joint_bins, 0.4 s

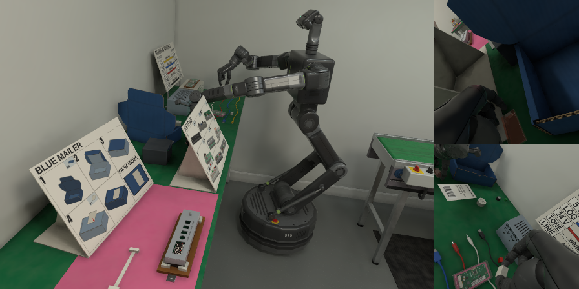R joints 66 51 -55 123 55 -87 48, 453 -175 199, 0 0 -100, 97 24 0, 5, tips 15 32 124, 16 59 126, 6 45 63, -10 43 56, -22 42 51. L joints 83 7 -116 29 -107 79 -70, 649 264 18, 0 0 -100, -17 -98 0, 46, tips 15 -5 124, 15 -88 125, 7 -43 74, -10 -40 66, -21 -39 60. Torso joints 313. Base. Camera 663 1740 726, -10 -89 -44, -99 7 8

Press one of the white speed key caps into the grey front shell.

128 128 128 128 128 128 128 1 128 128 128 128 128 128 128 128 128 128 128 128 128 128 128 127 127 128 125 128 127 127 104 128 122 128 128 132 128 128 128 128 128 128 128 128 128 128 128 128 128 128
